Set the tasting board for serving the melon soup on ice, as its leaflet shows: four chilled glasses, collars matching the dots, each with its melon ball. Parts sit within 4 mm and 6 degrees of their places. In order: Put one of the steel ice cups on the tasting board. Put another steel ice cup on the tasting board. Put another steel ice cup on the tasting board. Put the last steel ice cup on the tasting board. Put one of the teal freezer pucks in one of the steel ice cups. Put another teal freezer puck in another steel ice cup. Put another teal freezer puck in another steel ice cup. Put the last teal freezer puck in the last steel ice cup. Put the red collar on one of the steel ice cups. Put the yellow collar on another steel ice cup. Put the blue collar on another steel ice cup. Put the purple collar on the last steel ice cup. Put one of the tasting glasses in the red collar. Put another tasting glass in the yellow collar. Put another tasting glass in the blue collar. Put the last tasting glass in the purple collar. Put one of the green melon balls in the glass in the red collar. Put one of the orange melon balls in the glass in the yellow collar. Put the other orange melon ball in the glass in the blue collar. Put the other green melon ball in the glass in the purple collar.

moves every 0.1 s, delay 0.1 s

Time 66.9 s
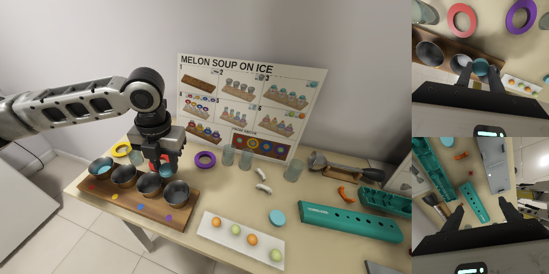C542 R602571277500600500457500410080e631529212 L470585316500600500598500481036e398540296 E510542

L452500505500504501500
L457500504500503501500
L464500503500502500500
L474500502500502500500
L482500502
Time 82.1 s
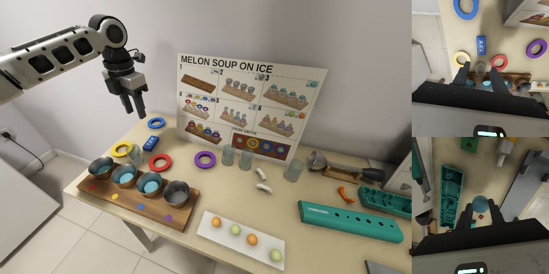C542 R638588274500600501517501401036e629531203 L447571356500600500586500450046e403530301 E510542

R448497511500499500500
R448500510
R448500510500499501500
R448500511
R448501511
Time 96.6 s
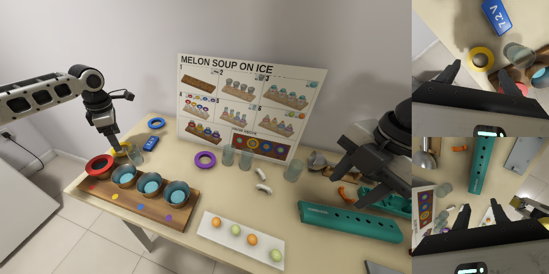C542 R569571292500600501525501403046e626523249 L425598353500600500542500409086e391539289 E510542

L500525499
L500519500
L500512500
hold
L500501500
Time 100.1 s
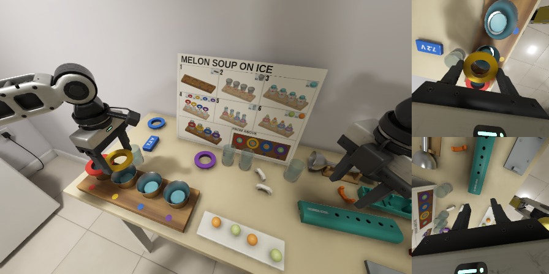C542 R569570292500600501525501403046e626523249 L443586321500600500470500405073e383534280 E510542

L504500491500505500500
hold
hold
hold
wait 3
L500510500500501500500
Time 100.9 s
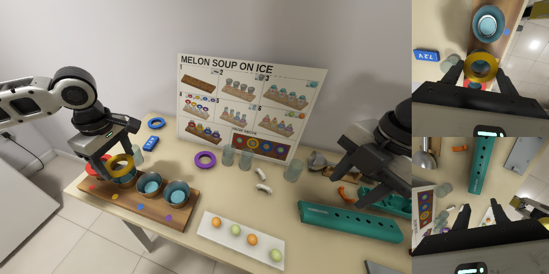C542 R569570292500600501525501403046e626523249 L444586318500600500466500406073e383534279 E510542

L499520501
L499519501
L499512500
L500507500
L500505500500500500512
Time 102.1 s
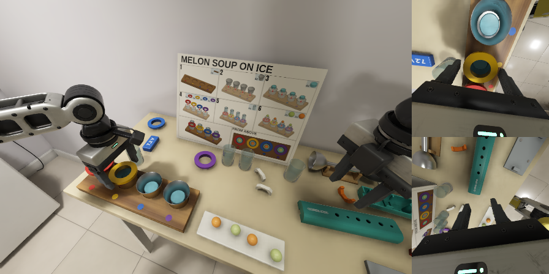C542 R569570292500600501525501403046e626523249 L443593319500600500465500406085e383536279 E510542

L488478513
L481482522
L479490524e499492500
L480496523e500496500
L484498518e501498502
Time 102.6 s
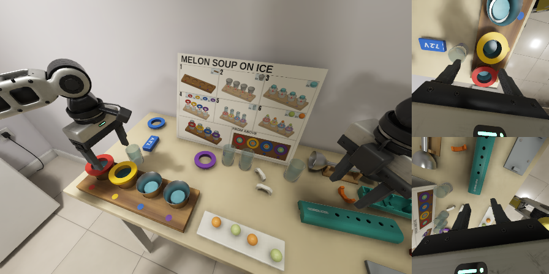C542 R569570292500600501525501403046e626523249 L435585328500600500465500406085e383533278 E510542

L489500512e500500500
L495499506
hold
hold
L500501500 B500500499
B500500491
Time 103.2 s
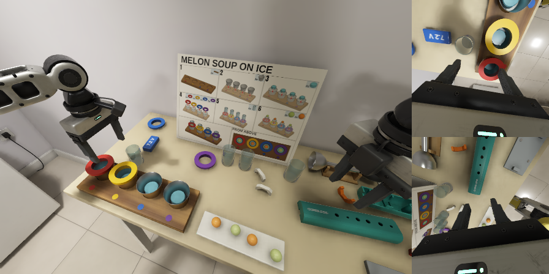C542 R569571292500600501525501403046e626523249 L431585332500600500465500406085e383534279 E510542

L500500500 B500500476
B500500459
R501500499 L501499501 B500500445
L501500501 B500500437
B500500435
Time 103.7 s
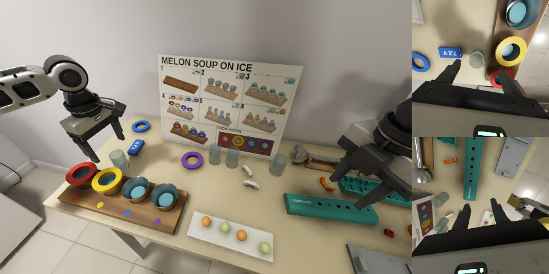C542 R569571291500600501525500403046e627523245 L431585333500600500465500406085e385534282 E510542

B500500438
R500500500 L500500500 B500500446
B500500459
B500500475
L499500499
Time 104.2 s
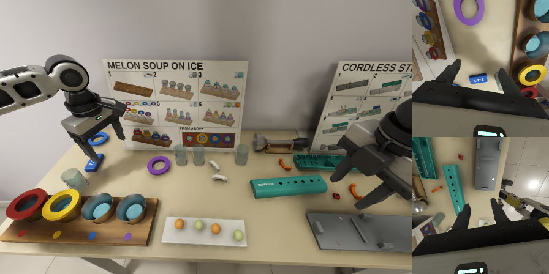C542 R569571291500600501525501403046e626523248 L431585333500600500465500406085e383534280 E510542

R499500501 L498500499
hold
hold
hold
L488501503500502500503
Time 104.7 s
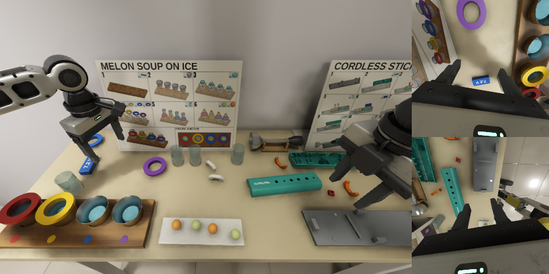C542 R569571292500600501525501403046e626523249 L431585332500600500465500406085e383534279 E510542

L474502506500503500500
L462503511500505500500
L455503516500507500500
L453503523500507500500
L455503529501507500500
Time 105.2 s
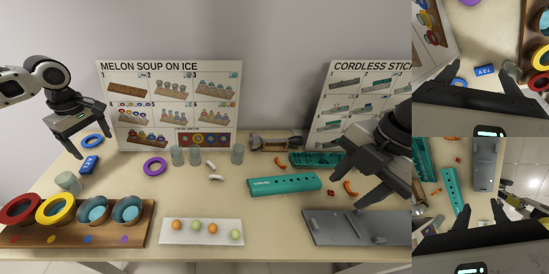C542 R569571292500600501525501403046e626523249 L416586337500600499458500409088e380533274 E510542

L460504535501508501500
L464504538501508501500
L472505538501507501500
L479506535501505501500
L487507527501504501500
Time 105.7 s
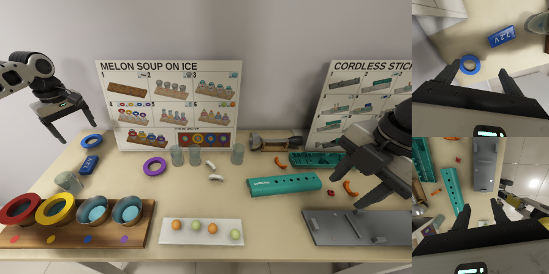C542 R569571292500600501525501403046e626523249 L394588355501600500446500416088e386535284 E510542

L492506519
L496503510
L500501503500501500500
hold
hold
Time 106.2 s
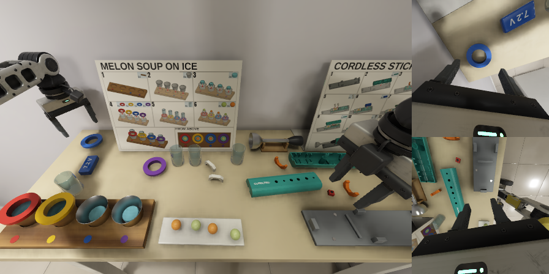C542 R569571292500600501525501403046e626523249 L390591363500600500442500419088e392536292 E510542

hold
hold
L501514502e502502501
L503528502e503505502
L503533502e504510502
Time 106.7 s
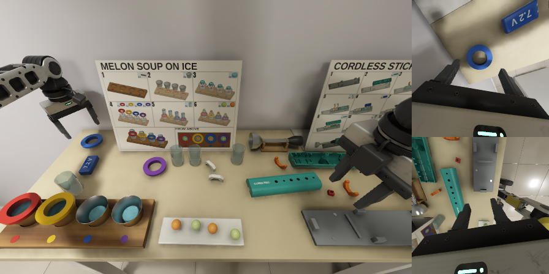C542 R569571292500600501525501403046e626523249 L391597364500600500442500419088e393537292 E510542

L502531501
L500523500
L500513500
L500506500
L500502500
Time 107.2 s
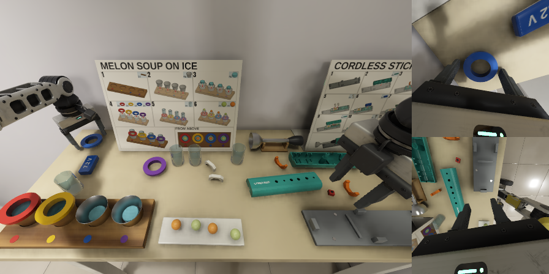C542 R569570292500600501525501403046e626523249 L391607364500600500442500419088e395541293 E510542

hold
L500499500500499500480
hold
hold
hold
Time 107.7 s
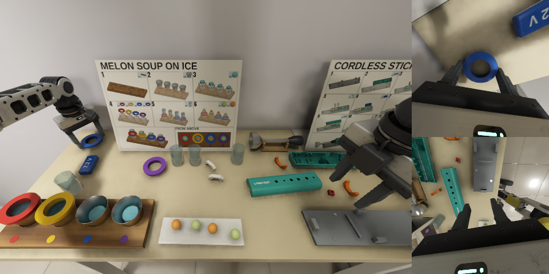C542 R569571292500600501525501403046e626523249 L391607364500600500443500418073e395541293 E510542

hold
L500500500500500500494
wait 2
L500488500
L500475499
L502464494
L506459487
L514465474
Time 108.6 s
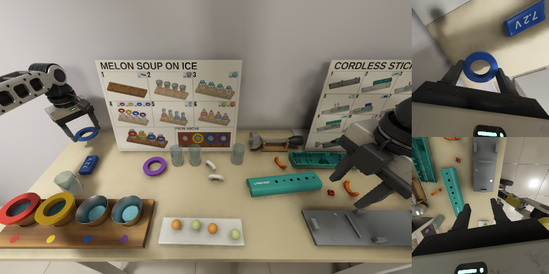C542 R569571292500600501525500403046e626523249 L392595362500600500443500418073e392538291 E510542

L521477463
L527488458
L531494459
L536497462
L540498465
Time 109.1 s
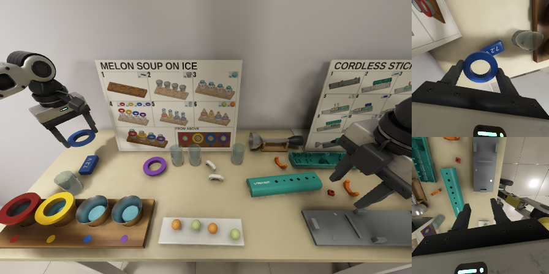C542 R569571292500600501525500403046e626523249 L405585343500600501443500418073e381534276 E510542

L544498470
L546498475e501497504
L549499480
L550498485
L545499490
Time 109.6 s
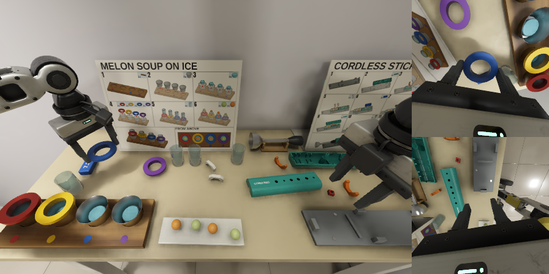C542 R569571292500600501525501403046e626523249 L430584329500600500443500418073e381533275 E510542

L538498494
L529499497
L520499499500501500500
L510499500
hold
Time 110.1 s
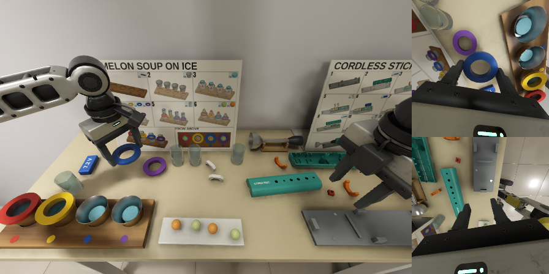C542 R569571292500600501525500403046e626523249 L447583326500600500442500418073e388535286 E510542

L500500500
hold
B500500501
B498500510
B496500525
L499500499 B493500542
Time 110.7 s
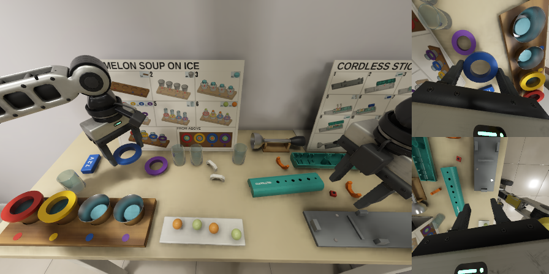C542 R569571292500600501525500403046e626523247 L447583326500600500442500418073e388535287 E510542

R499500500 B491500555
R499500500 L499500499 B490499562
L499500500500499500500 B490499563
R500500501 L500500500 B491499559
L500500500500500500500 B492500549
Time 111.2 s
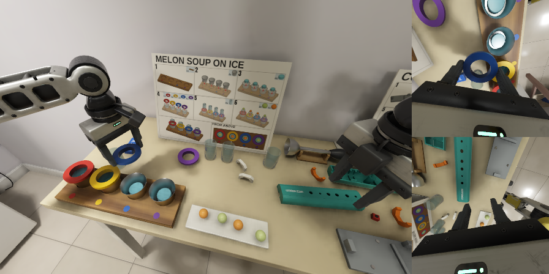C542 R569571292500600501525500403046e626523249 L447584326500600500443500418073e387535286 E510542

R500500500 B494500534
R501500499 L501499500 B497500517
L502500501
L502500501
R500500500
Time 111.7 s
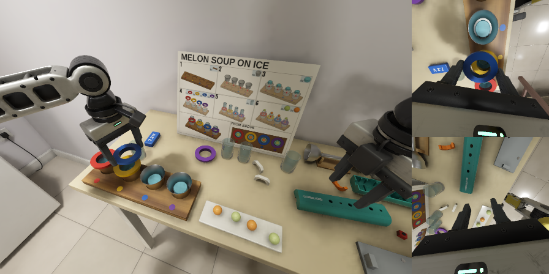C542 R569571292500600501525500403046e626523249 L447584326500600500443500418073e388535286 E510542

hold
hold
L510501494500505500500
L521503487500510500500
L528505483500512500500
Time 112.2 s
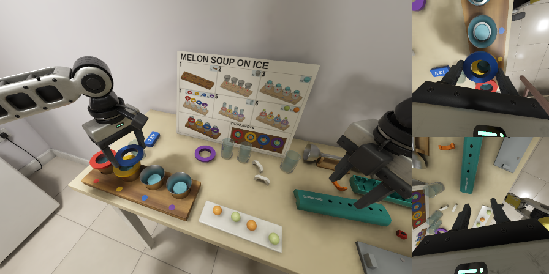C542 R569571292500600501525501403046e626523249 L450584325500600500438500421073e388535287 E510542

L529505482500513500500
L524504485500511500500
L517502490500508500500
L508501495
L502500498
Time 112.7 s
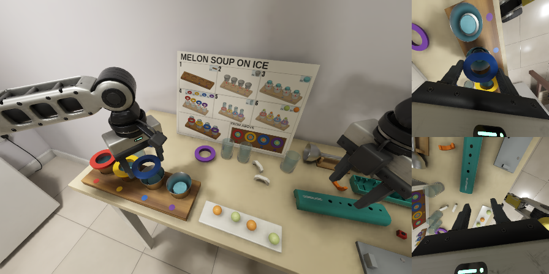C542 R569571292500600501525501403046e626523249 L462586317500600500424500434073e395537294 E510542

hold
hold
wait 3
L502505502
L503511504
L502513503
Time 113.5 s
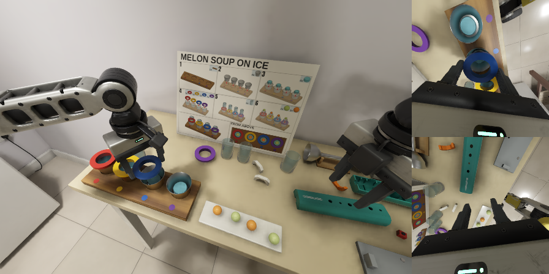C542 R569571292500600501525501403046e626523249 L463587318500600500425500434073e395538294 E510542

L501512501
L500511500
L500510500
L500507500
L500504500500500500512
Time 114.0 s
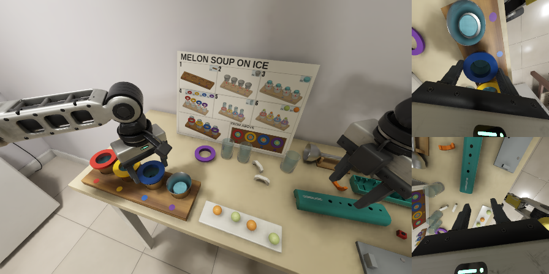C542 R569571292500600501525501403046e626523249 L463593318500600500425500434073e395540294 E510542

hold
hold
hold
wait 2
L502489502
L507479506
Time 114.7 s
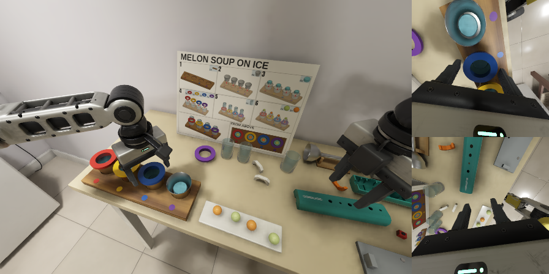C542 R569571292500600501525501403046e626523249 L463594318500600500425500434085e395541294 E510542

L519480516
L530488525e530496525
L537496531e537497527
L539501533500500500503
L540503533
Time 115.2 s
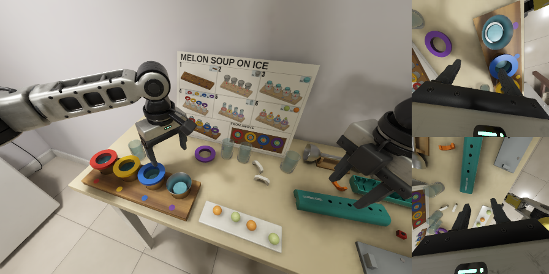C542 R569571292500600501525501403046e626523249 L479587332500600500425499434088e412539307 E510542

L539503532
L535502529
L529502525
L521502519
L515501513
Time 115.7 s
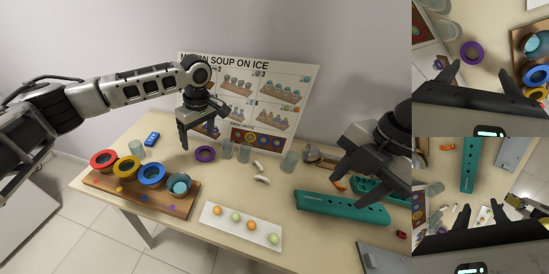C542 R569571292500600501525501403046e626523249 L497588346500600499425499434088e433539314 E510542

L508501507
hold
hold
hold
hold
L501516500
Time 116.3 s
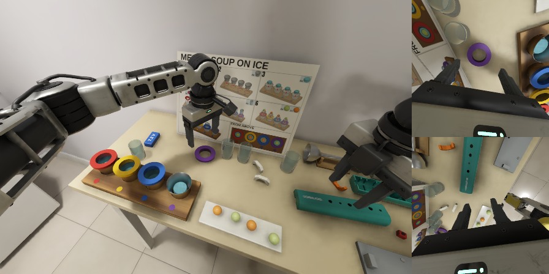C542 R569571292500600501525501403046e626523249 L499588348500600500425500434088e435539314 E510542

L503532501
L503539500
L502536500e503513498
L501526500
L500515500500500499500
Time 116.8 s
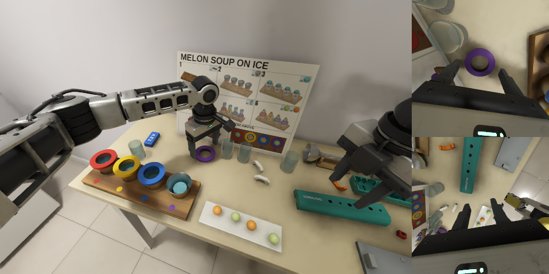C542 R569571292500600501525501403046e626523249 L500605348500600500425500434088e437546313 E510542

hold
hold
hold
L500500500500500500480
hold
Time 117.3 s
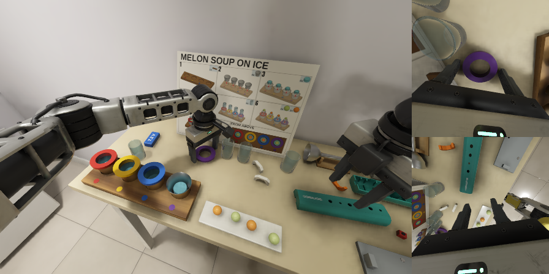C542 R569571292500600501525501403046e626523249 L500607348501600500425500434087e437547313 E510542

hold
hold
L500500500500500500494
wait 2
L500487500
L500473499
L497462493500501500500
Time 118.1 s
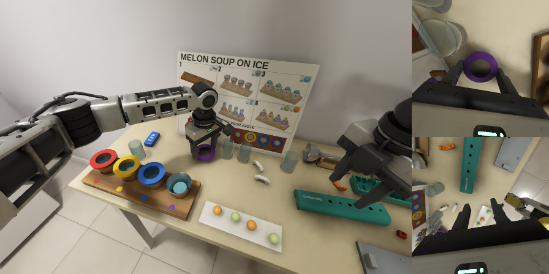C542 R569571292500600501525500403046e626523249 L500603348501600500425500434072e436546313 E510542

L493458484
L486466471500502500500
L481479459499503501500
L478490452499503501500e468496491
L478496451499503500500
